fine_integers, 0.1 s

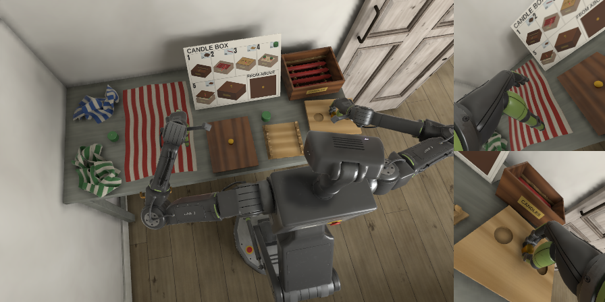R 412 -277 865, 6 0 -100, 100 2 6, 10, tips 15 32 124, 24 57 126, 6 57 125, -10 43 56, -22 42 51. L 370 392 1043, 0 0 -100, -100 0 0, 96, tips 15 12 123, 21 -106 124, 4 -106 125, -13 -107 122, -28 -104 102. Base. Camera -136 302 2052, 36 -5 -93, -18 -98 -2
41241,-27721,86522,21679,22179,641,998,1463,3211,12410,2420,5696,12575,648,5721,12536,-997,4271,5566,-2190,4209,5060,37043,39198,104273,22202,-22201,-6,9600,1505,1196,12309,2111,-10564,12424,396,-10618,12530,-1256,-10691,12154,-2815,-10437,10222,0,0,0

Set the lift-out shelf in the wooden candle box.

41307,-27697,86613,21673,22182,649,0,1664,4834,11924,2180,4793,12203,601,5051,12219,-1014,4228,5613,-2136,4167,5092,37044,39196,104271,22196,-22196,-6,9600,1505,1196,12309,2111,-10564,12424,396,-10618,12530,-1256,-10691,12154,-2815,-10437,10222,0,4,1
